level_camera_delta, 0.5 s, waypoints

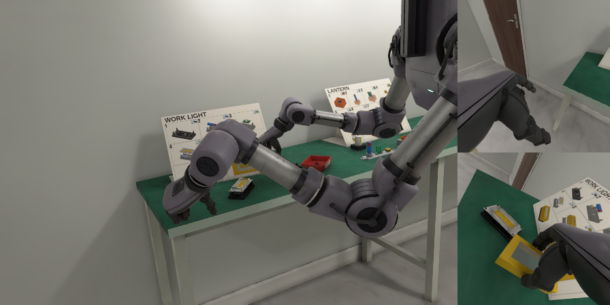R 105 420 1325, 0 100 1, -98 0 18, 52, tips 15 12 124, 23 78 126, 5 78 125, -12 42 56, -28 40 51. L -123 350 784, 13 86 50, 99 -5 -16, 58, tips 15 3 124, 25 -95 126, 5 -44 74, -11 -40 66, -27 -38 59. Base. Camera 493, -3 27 96, 99 10 0

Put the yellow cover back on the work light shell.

R420480440494516493486t504541489i498477495m500479494r500500501l500500500 L499499500500501499501t500500500i500500500m500500500r500500500l500500500 B499500500
